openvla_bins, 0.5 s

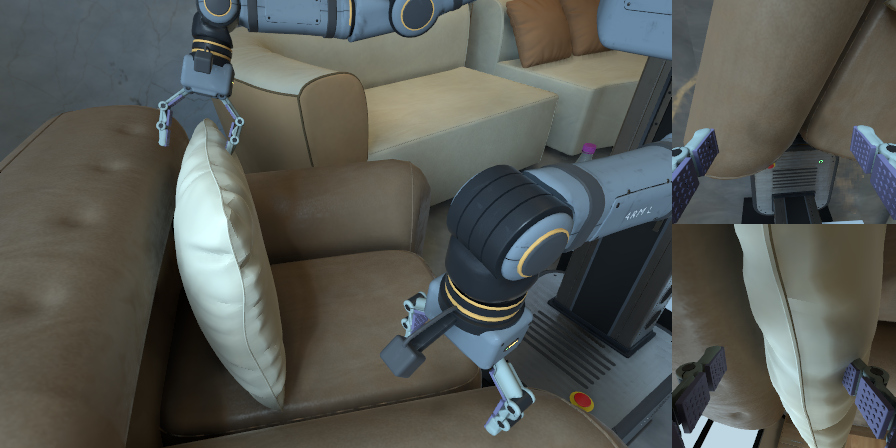R -234 -127 713, -19 97 13, 97 17 20, 95. L 125 168 455, 1 74 67, -57 -55 61, 106. Camera 1109, -2 -82 -58

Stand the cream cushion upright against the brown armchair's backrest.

156 73 109 127 126 107 229 128 128 128 128 128 128 255
